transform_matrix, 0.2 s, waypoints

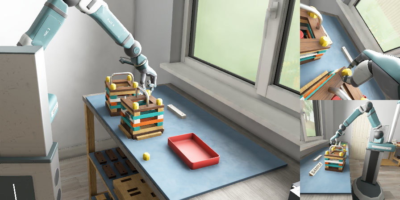R 325 -487 175, -16 2 -99, 61 -78 -11, 11, tips 15 28 124, 16 63 124, 6 44 69. Base. Camera -1079 -396 714, 92 -7 -38, -6 -100 3
matrix: 0.776 0.611 -0.158 0.325 0.621 -0.784 0.016 -0.487 -0.114 -0.110 -0.987 0.175; gripper: 0.011; thumb: 0.015 0.028 0.124; index: 0.016 0.063 0.124; middle: 0.006 0.044 0.069
base: 0.000 0.000 0.000

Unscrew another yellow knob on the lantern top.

matrix: 0.593 0.767 -0.244 0.327 0.764 -0.632 -0.131 -0.486 -0.255 -0.109 -0.961 0.175; thumb: 0.015 0.027 0.123; index: 0.016 0.065 0.124; middle: 0.007 0.044 0.071
